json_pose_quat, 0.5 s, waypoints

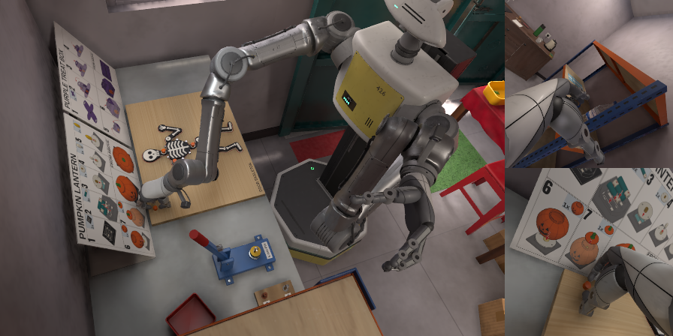R 827 -100 24, 4 -2 -100, 90 -44 4, 12, tips 16 31 122, 18 70 124, 7 47 81, -11 43 71. L 554 380 574, 99 -14 -3, -14 -99 8, 104, tips 9 10 133, 25 -112 135, 7 -113 135, -11 -113 131. Base. Camera 899 434 1108, -34 -40 -85, -85 51 11
{"right": {"position": [0.827, -0.100, 0.024], "rotation": [0.019, 0.848, 0.529, 0.012], "gripper": 0.012, "thumb": [0.016, 0.031, 0.122], "index": [0.018, 0.070, 0.124], "middle": [0.007, 0.047, 0.081], "ring": [-0.011, 0.043, 0.071]}, "left": {"position": [0.554, 0.380, 0.574], "rotation": [0.075, 0.716, -0.023, 0.694], "gripper": 0.104, "thumb": [0.009, 0.010, 0.133], "index": [0.025, -0.112, 0.135], "middle": [0.007, -0.113, 0.135], "ring": [-0.011, -0.113, 0.131]}, "base": [0.000, 0.000, 0.000]}

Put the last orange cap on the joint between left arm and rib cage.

{"right": {"position": [0.827, -0.100, 0.021], "rotation": [0.018, 0.848, 0.530, 0.013], "gripper": 0.000, "thumb": [0.017, 0.039, 0.122], "index": [0.019, 0.061, 0.124], "ring": [-0.011, 0.043, 0.072]}, "left": {"position": [0.555, 0.380, 0.574]}}
